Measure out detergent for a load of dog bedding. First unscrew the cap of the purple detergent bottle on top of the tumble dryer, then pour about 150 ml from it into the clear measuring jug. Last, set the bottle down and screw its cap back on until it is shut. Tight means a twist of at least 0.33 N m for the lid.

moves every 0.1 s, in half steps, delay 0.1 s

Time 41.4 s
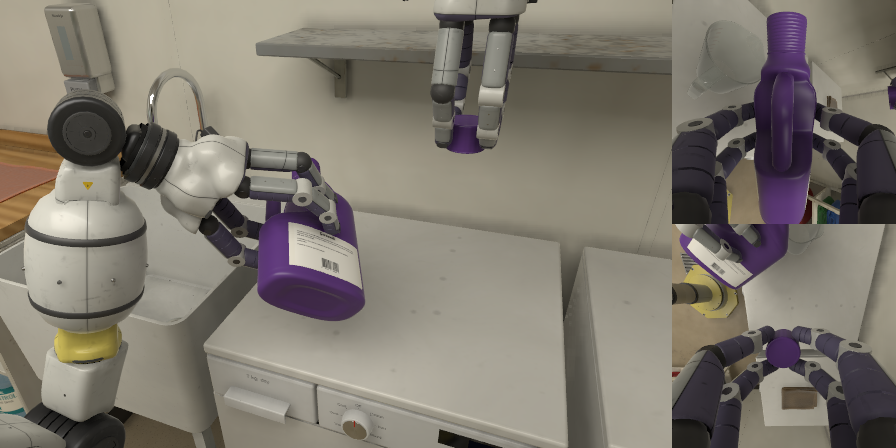C530 R546554416500600500537500593027t531473734i529526734m471519733r471480733e565509306 L485595416575561524566427482076t530552733i529451734m471448734r471554734e396654365

Ri506464483m507481492r507521491 L500502500472502497500e469484527
Ri506464483m507481492r507521491 L498498502472502497500e467484527
Ri506464483m507481492r507521491 L496496504474500496500e468482523
Ri506464483m507481492r507521491 L496492504478500496500e476486518
Ri506464483m507481492r507521491 L496490504482500496500t500467491i500547485m500549485r500455487e482490514
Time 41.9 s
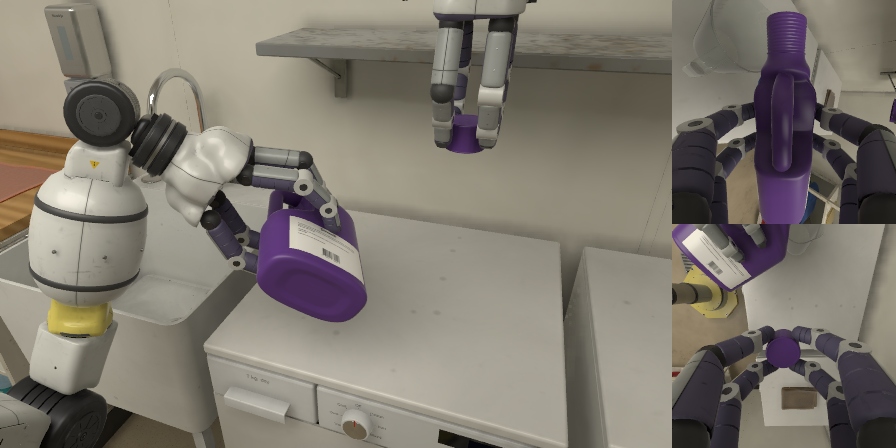C530 R546554416500600500537500593027t531473734i529526734m471519733r471480733e565509306 L486597416576565510565424497076t530552733i529451734m471448734r471554734e389650371

Ri506464483m507481493r507521492 L498490502488500496500e482492512
Ri506464483m507481493r507521492 L498492500492498498500e480496510
Ri506464483m507481492r507521491 Le488498504
Ri507464483m507480492r507521491 L498492500498500496500
Ri507464483m507481492r507521491
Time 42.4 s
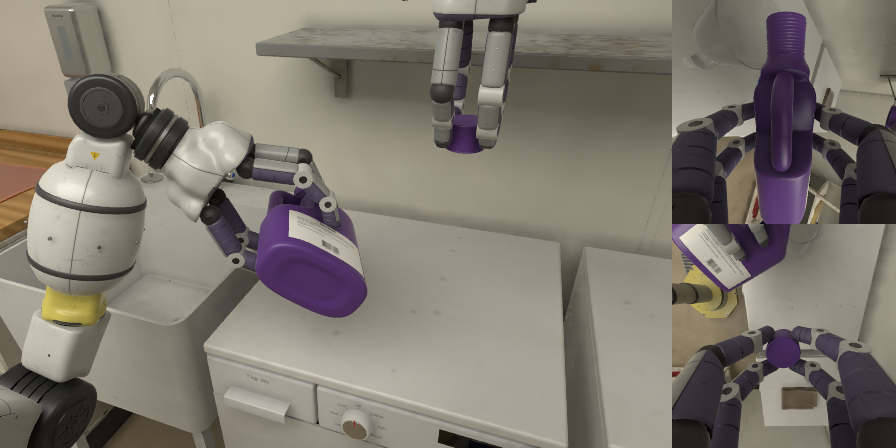C530 R546554416500600500537500593027t531473734i529526734m471519733r471480733e565509306 L486596416576565506565424503076t530552734i529451734m471448734r471554734e384647374

Ri507464483m507481492r507521491
Ri507464483m507481492r507521491
Ri507464483m507481492r507521492 L498492498500500498500
Ri507464483m507481492r507521492
Ri507464483m507481493r507521492
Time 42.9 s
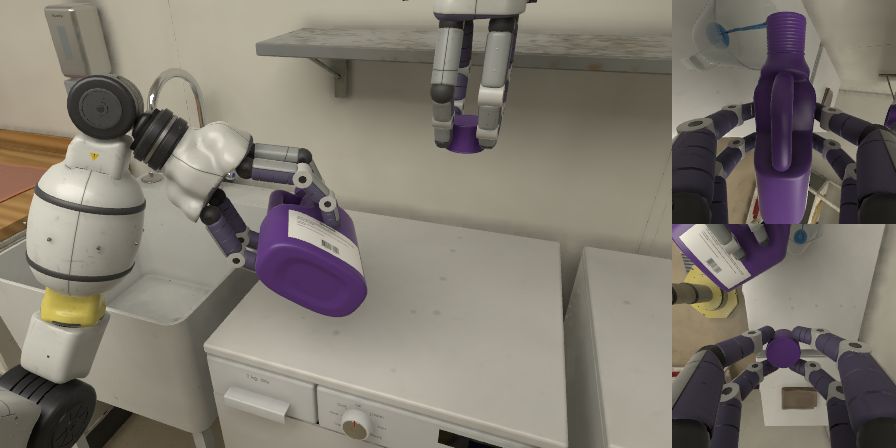C530 R546554416500600500537500593027t531473734i529526734m471519733r471480733e565509306 L486596416576564506564423502076t530552734i529451734m471448734r471554734e384647374

Ri507464483m507481492r507521491
Ri507464483m507481492r507521491
Ri507463483m507481492r507521491
Ri507463483m507481493r507521492
Ri507463483m507481493r507521492
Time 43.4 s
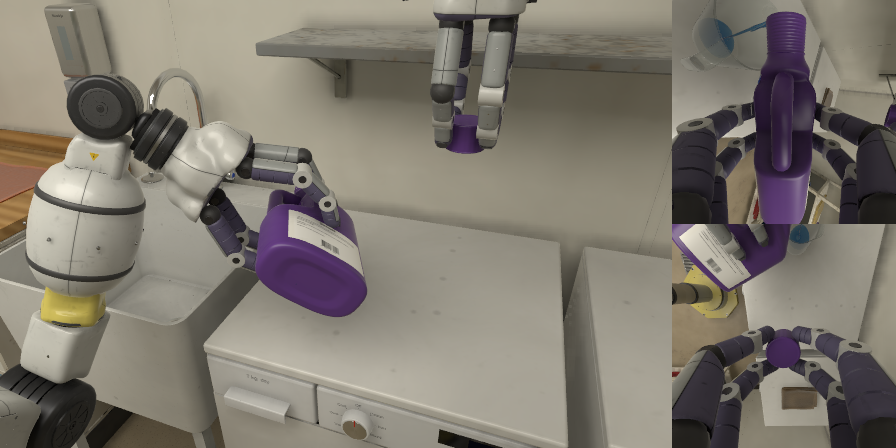C530 R546554416500600500537500593027t531473734i529526734m471519733r471480733e565509306 L486596416576564506564424502076t530552734i529451734m471448734r471554734e384647374

Ri507463482m507481492r507521491
Ri507463483m507481492r507521491 L498494500496500498500e492498504
Ri507463483m507481492r507521491 L498492500e484494508
Ri507463482m507481492r507521491 L496492500496500498500e488496506
Ri507463482m507481492r507521491
